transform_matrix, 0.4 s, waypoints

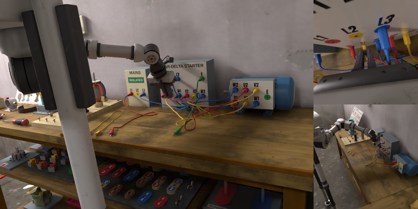R 820 -181 76, 48 -14 -87, -29 -96 -1, 10. Base. Camera -287 -426 343, 93 26 -26, 24 -97 -11
matrix: 0.826 -0.295 0.480 0.820 -0.259 -0.956 -0.141 -0.181 0.500 -0.008 -0.866 0.076; gripper: 0.010
base: 0.000 0.000 0.000

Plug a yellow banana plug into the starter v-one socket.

matrix: 0.814 -0.295 0.500 0.839 -0.256 -0.955 -0.147 -0.187 0.521 -0.008 -0.853 0.074; gripper: 0.000
